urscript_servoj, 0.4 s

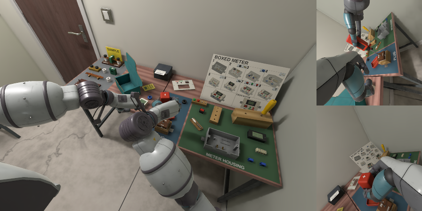R joints 21 0 -53 119 -54 -102 124, 554 89 240, 82 24 -53, 28 -96 0, 36, tips 22 30 153, 30 86 155, 7 86 154. L joints 49 75 -66 125 53 -30 -14, 541 256 151, 41 6 -91, -40 91 -12, 8, tips 24 -38 133, 26 -78 135, 9 -54 93. Torso joints 568. Camera 103 17 726, 64 15 -75, 22 -97 0
servoj([0.3669, -0.0084, -0.9314, 2.0730, -0.9375, -1.7758, 2.1682]) # right
rq_move(178) # right
set_thumb([0.022, 0.030, 0.153]) # right
set_index([0.030, 0.086, 0.155]) # right
set_middle([0.007, 0.086, 0.154]) # right
servoj([0.8534, 1.3033, -1.1566, 2.1813, 0.9295, -0.5285, -0.2449]) # left
rq_move(239) # left
set_thumb([0.024, -0.038, 0.133]) # left
set_index([0.026, -0.078, 0.135]) # left
set_middle([0.009, -0.054, 0.093]) # left
set_torso([0.568])

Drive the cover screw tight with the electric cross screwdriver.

servoj([0.3665, -0.0089, -0.9299, 2.0687, -0.9339, -1.7756, 2.1691]) # right
rq_move(211) # right
set_thumb([0.022, 0.058, 0.145]) # right
set_index([0.030, 0.067, 0.149]) # right
set_middle([0.007, 0.076, 0.151]) # right
servoj([0.8546, 1.3033, -1.1561, 2.1811, 0.9307, -0.5287, -0.2459]) # left
